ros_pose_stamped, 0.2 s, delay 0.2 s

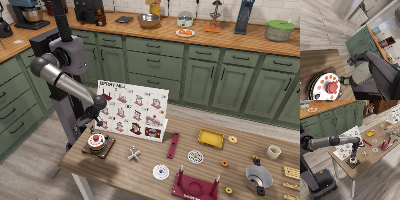R 434 -366 154, -1 0 -100, -81 -59 1, 45, tips 13 10 104, 20 69 105, 5 68 105, -8 34 56. Base. Camera 1037 -806 921, -36 68 -64, 89 46 -1
pose: {position: {x: 0.4341, y: -0.3662, z: 0.1538}, orientation: {x: 0.891, y: -0.453, z: -0.002, w: 0.002}}
gripper: {position: 0.0455}
thumb: {thumb_x: 0.0129, thumb_y: 0.0104, thumb_z: 0.1039}
index: {index_x: 0.0197, index_y: 0.0686, index_z: 0.1054}
middle: {middle_x: 0.0051, middle_y: 0.0684, middle_z: 0.1052}
ring: {ring_x: -0.0084, ring_y: 0.0337, ring_z: 0.0560}
base: {forward: 0.0000, left: 0.0000, turn_left: 0.000}

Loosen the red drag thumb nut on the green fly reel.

pose: {position: {x: 0.4434, y: -0.3490, z: 0.1301}, orientation: {x: 0.842, y: -0.540, z: 0.001, w: 0.001}}
gripper: {position: 0.0352}
thumb: {thumb_x: 0.0129, thumb_y: 0.0203, thumb_z: 0.1035}
index: {index_x: 0.0197, index_y: 0.0638, index_z: 0.1044}
middle: {middle_x: 0.0051, middle_y: 0.0635, middle_z: 0.1042}
ring: {ring_x: -0.0084, ring_y: 0.0337, ring_z: 0.0550}
